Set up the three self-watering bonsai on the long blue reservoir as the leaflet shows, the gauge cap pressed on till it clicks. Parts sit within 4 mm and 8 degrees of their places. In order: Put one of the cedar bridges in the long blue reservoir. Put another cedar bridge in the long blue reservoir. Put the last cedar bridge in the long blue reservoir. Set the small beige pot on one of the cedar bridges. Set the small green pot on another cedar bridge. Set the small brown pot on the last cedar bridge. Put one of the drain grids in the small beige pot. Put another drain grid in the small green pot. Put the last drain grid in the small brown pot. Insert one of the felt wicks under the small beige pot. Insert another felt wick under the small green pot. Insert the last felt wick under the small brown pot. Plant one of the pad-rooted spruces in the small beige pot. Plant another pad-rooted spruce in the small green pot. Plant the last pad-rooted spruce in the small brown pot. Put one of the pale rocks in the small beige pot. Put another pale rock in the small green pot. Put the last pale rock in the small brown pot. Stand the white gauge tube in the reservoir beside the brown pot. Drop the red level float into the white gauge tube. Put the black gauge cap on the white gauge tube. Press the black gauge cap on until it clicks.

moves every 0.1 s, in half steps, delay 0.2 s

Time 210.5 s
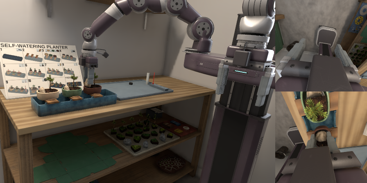C515 R442565498500600500434500575035e496464496 L567531374499600500435500576094e603421401

R504510501
R504506501
R503500500
hold
hold
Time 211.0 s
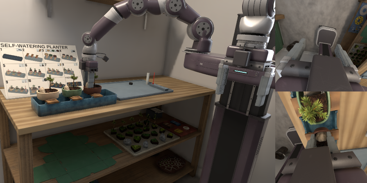C515 R442568498500600500434500575035e496466496 L567531374499600500435500576094e603421401

hold
hold
R504496501
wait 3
R503498500500500500505
hold
hold
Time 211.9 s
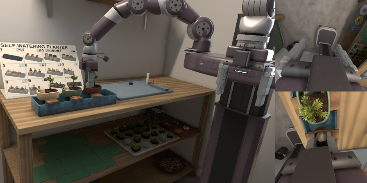C515 R442568498500600500434500575038e496466496 L567531374499600500435500576094e603421401

hold
R504482499
R504458499
R503436500
R503418500
R508412509500504500500
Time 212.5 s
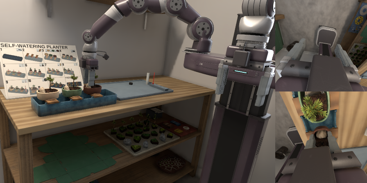C515 R442564498500600500434500575040e497463496 L567531374499600500435500576094e603421401

R518416522500508500500
R530438546500518500497
R547476574503528500500
R561502594504536501500
R566512603504540501497
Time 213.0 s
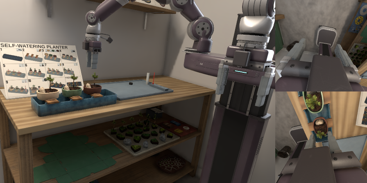C515 R445543504499600500440500580040e504447499 L567531374499600500435500576094e603421401

R568514607504540501500
R568514607506540503497
R568514604506542503500
R569516606504542504500
R568516607504540504500
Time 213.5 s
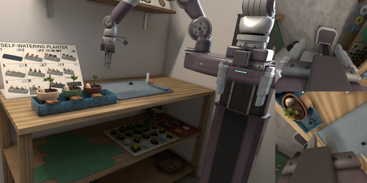C515 R464547534497600504476496597031e514441516 L567531374499600500435500576094e603421400

R568514607504540504500
R568514607504542504500
R568516607504542504497
R568516607504540504500
R568514607504540504500
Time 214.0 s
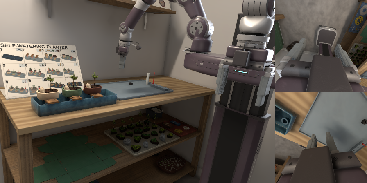C515 R481551561495600507511494599031e522442529 L567531374499600500435500576094e603421400

R566514609506542506500
R566516609504542507500
R566516609504540507500
R566514609504540507500
R566514609504542507500
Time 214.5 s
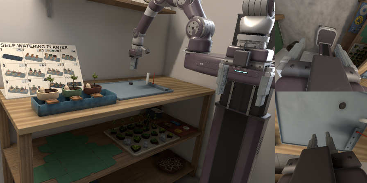C515 R499556590493599511549493587028e531448545 L567531374499600500435500576094e603421400

R566516609504542507500
R566516609503540509500
R565514607503540509500
R559512596504536507500
R545510573503528506500
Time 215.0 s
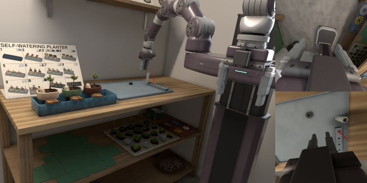C515 R519561623491598516581498559028e545463563 L567531374499600500435500576094e603421400

R528506546501518504500
R511502517
R503498503503502500500
hold
hold
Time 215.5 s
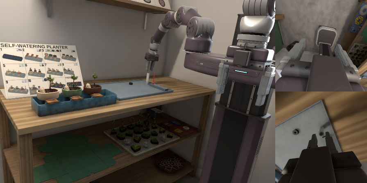C515 R528563636490598518590501544028e549472567 L567531374499600500435500576094e603421400

hold
hold
R499498499
R497498497
hold
hold
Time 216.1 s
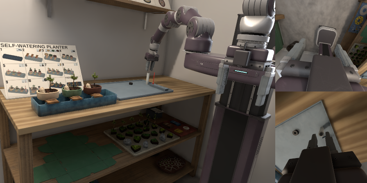C515 R527563637491598519590500543028e549472567 L567531374499600500435500576094e603421400

hold
R503510497
R504524499
R501540499
R501548499
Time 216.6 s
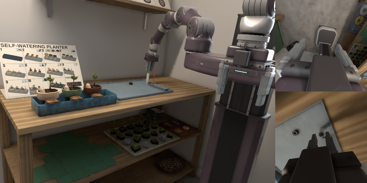C515 R527565636491598519590500544028e549473567 L567531374499600500435500576094e603421400

R501538499
R501518499
R500504497
hold
hold
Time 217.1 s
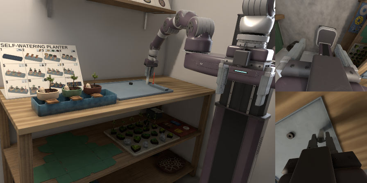C515 R528574637491598518590500544028e549481569 L567531374499600500435500576094e603421400

R501498499500500500493
hold
R500498497500500500493
hold
hold
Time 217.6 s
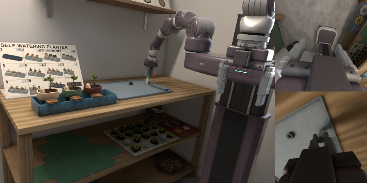C515 R527574636491598518590500544019e549481569 L567531374499600500435500576094e603421400

hold
R501496499500500500493
R501494499500500500504
R501474499
R500452497
R496444487501496499500
R489452472500488497500
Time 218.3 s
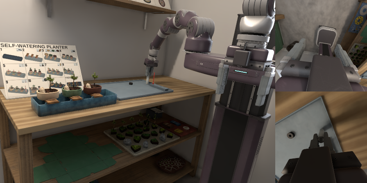C515 R528572637491598519590500544019e549479568 L567531374499600500435500576094e603421400

R474468447500476494500
R460482422497464491500
R451486403497454489500
R445488392499450490500
R445488389497448491500
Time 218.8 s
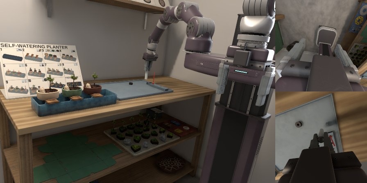C515 R522562626491598518581497558019e545464563 L567531374499600500435500576094e603421400

R445486392496448490500
R445486392496448490500
R445488392497448491500
R444488390496446493500
R444486390496446493500
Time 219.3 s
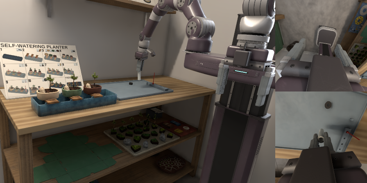C515 R506559597494599513544491590019e535450549 L567531374499600500435500576094e603421401

R445486392496448493500
R445488392494448494500
R444488390494446494500
R445486392496446496500
R445486392496448496500
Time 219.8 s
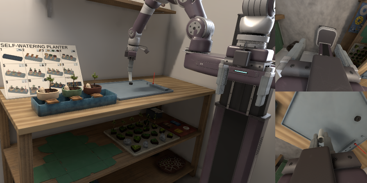C515 R490556568496600508494492600019e525443534 L567531374499600500435500576094e603421401

R444488390494448497500
R444488390494446497500
R445486394494448497500
R447488396494450497500
R449496402493452498500
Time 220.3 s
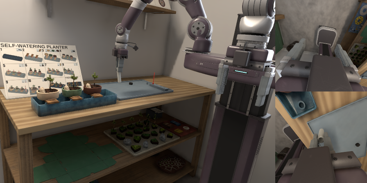C515 R474552538498600503447496584019e516441518 L567531374499600500435500576094e603421401

R462524423494462500500
R474552447496474501500
R486562474497486500500
R496554493
R503530500
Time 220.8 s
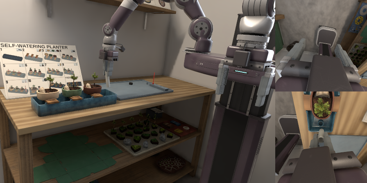C515 R462557515500600499419500558019e508447506 L567531374499600500435500576094e603421401

R503508500
hold
hold
hold
hold
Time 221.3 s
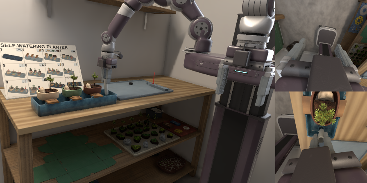C515 R462565514500600498418501557019e505453506 L567531374499600500435500576094e603421401

R504496501
R506496503
hold
hold
hold
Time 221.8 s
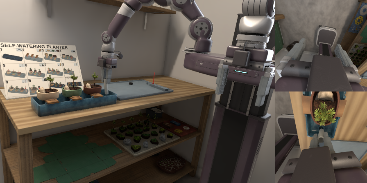C515 R462565515500600498418501557019e505453507 L567531374499600500435500576094e603421401

R503508497501500501500
R503518494
R501516496500500503500
R501508499
R503502497
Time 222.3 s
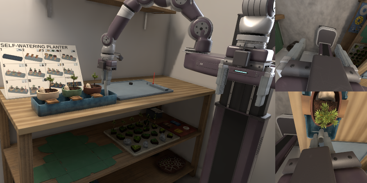C515 R462568514499600499418500557019e504455506 L567531374499600500435500576094e603421401

R501500496
R501498499494500506500
R504498504489500508500
R508498509484500510500
R510500510484500510500
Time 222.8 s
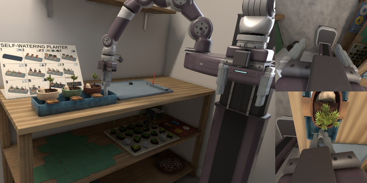C515 R461569514496600496418499557019e504455507 L567531374499600500435500576094e603421401

R510502507487500510500
R507504507489500508500
R506512506
R504518501
R503516500
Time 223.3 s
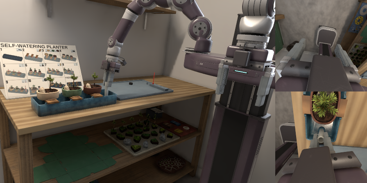C515 R463570516488598483418500557019e507455513 L567531374499600500435500576094e603421401

R503512500
hold
R503498500
hold
hold
R503498500500500500510
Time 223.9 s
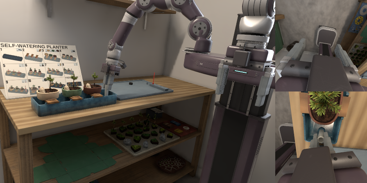C515 R463574516488598483418500557019e506459514 L567531374499600500435500576094e603421401

hold
hold
hold
R503484500
R503460500
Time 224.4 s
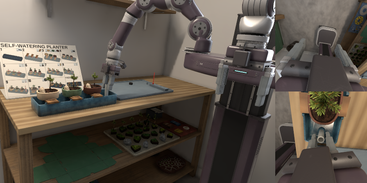C515 R463574516488598483418500557029e506459514 L567531374499600500435500576094e603421401

R506446503500504500500
R510442510500508500500
R524456530501520496493
R542478557502538490500
R557492579502554490493
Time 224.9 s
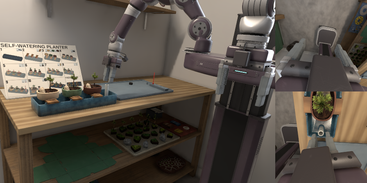C515 R464563518487598484421500561029e510451514 L567531374499600500435500576094e603421401

R566496594503566489493
R572496603504572487500
R575496603506572489500
R575496603506572492500
R573494604506574492500
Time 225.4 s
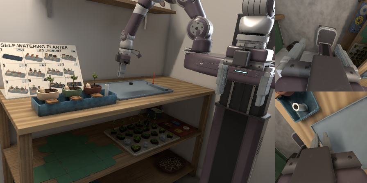C515 R481561542490599492466504594015e518445524 L567531374499600500435500576094e603421401

R573494604507572493500
R573496604509572494500
R573496604507574496500
R573496602509574497500
R572496603510572499500
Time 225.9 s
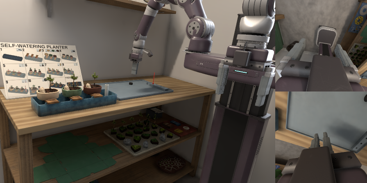C515 R503559574495600503541499591015e531444541 L567531374499600500435500576094e603421400

R573496604511572500500
R573494604510572502500
R573494604510574504500
R570494604513572504500
R570496602513572507500
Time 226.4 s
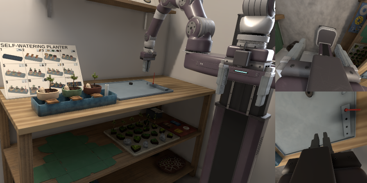C515 R521558599498599512587495550015e540447550 L567531374499600500435500576094e603421400

R564496592513564507500
R550496572510548504500
R530496543507530504500
R514498517
hold
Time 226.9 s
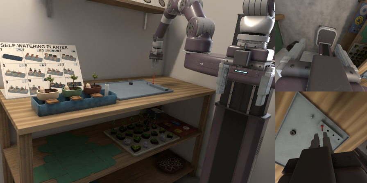C515 R537558623502598520600499496015e550454560 L567531374499600500435500576094e603421400

R499498499501500499500
hold
hold
R500510497
R500522497499502501500
